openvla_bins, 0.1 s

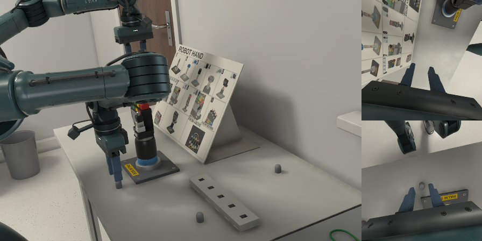R -172 138 1155, 10 92 37, -44 -29 85, 35. L -136 -183 1395, 11 93 36, -90 24 -35, 34. Base. Camera 567, -10 -93 -36

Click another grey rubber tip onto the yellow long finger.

130 135 131 128 128 128 72 128 128 128 128 128 128 79 128 128 128
